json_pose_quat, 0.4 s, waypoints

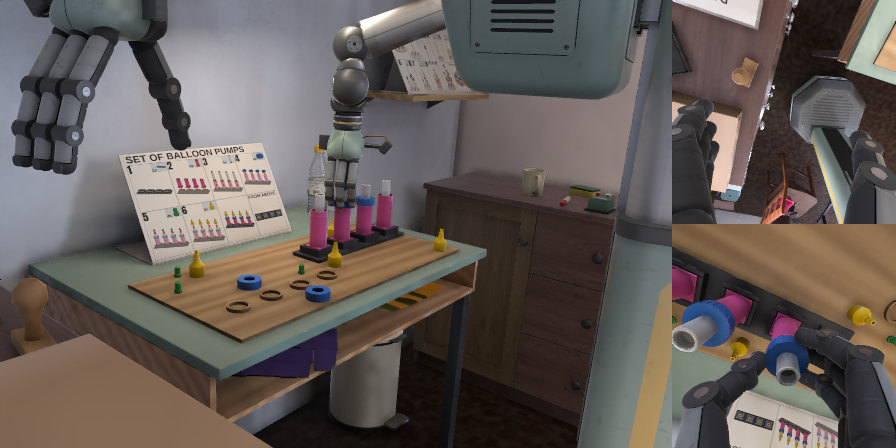R 481 -384 120, 1 -1 -100, -29 96 -1, 36, tips 0 -25 145, 23 19 145, 0 29 147, -23 19 145. L 333 353 323, 0 0 -100, 0 -100 0, 126, tips 0 76 145, 23 -74 147, 0 -74 147, -23 -74 147. Base. Camera -74 724 398, 44 -86 -26, -88 -47 5
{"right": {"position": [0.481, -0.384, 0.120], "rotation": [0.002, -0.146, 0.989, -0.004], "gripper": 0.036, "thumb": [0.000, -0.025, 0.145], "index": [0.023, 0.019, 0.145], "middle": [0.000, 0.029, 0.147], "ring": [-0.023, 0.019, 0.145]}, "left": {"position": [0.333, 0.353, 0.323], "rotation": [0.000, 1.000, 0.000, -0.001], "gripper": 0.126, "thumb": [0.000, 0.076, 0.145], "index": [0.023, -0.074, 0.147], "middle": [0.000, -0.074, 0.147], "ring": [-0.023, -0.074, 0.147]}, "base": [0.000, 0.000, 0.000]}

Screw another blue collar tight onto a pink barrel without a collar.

{"right": {"position": [0.481, -0.383, 0.118], "rotation": [0.000, 0.279, 0.960, -0.005], "gripper": 0.022, "thumb": [0.000, -0.014, 0.142], "middle": [0.000, 0.015, 0.144], "ring": [-0.023, 0.018, 0.145]}, "left": {"rotation": [0.000, 1.000, 0.000, 0.000]}}
